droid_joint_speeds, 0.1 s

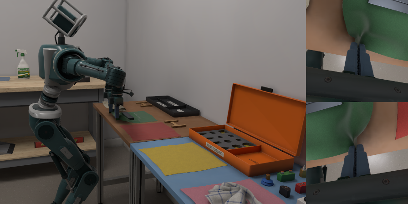R joints 81 61 -103 135 73 -78 -103, 303 -208 38, 0 1 -100, -2 -100 -1, 2. L joints 81 6 -100 108 78 -83 -77, 308 -54 37, 1 0 -100, -1 -100 0, 2. Torso joints 363. Base. Camera -182 -1872 526, 38 90 -23, 92 -39 3

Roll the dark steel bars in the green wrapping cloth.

[0.16, -0.08, 0.15, -0.25, 0.42, -0.15, -0.22, 1.00, 0.08, 0.06, 0.18, -0.18, 0.27, -0.08, -0.29, 1.00, 0.001, 0.000, 0.000, 0.00]
